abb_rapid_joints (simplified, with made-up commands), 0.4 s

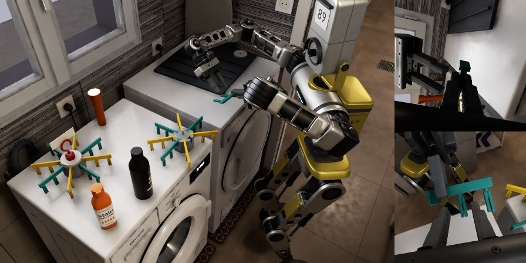R joints 102 55 -100 88 -34 99 -97, 375 -200 1087, -53 54 -65, 71 70 0, 34. L joints 120 -10 -111 127 25 -72 -146, 317 -181 1071, 66 -65 -37, -26 26 -93, 7. Torso joints 429. Base. Camera 544 935 1915, -4 -72 -69, -100 6 0
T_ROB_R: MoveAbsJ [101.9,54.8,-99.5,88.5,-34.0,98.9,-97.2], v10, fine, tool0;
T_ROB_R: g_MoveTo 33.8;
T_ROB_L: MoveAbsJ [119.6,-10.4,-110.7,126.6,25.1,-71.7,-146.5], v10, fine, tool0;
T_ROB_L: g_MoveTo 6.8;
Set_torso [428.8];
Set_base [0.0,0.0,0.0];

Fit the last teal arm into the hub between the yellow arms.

T_ROB_R: MoveAbsJ [107.6,67.3,-101.7,91.9,-39.3,100.1,-94.8], v200, fine, tool0;
T_ROB_R: g_MoveTo 93.0;
T_ROB_L: MoveAbsJ [121.0,-9.0,-107.6,124.6,42.1,-74.2,-148.7], v100, fine, tool0;
T_ROB_L: g_MoveTo 0.0;
Set_base [0.0,-0.1,0.0];
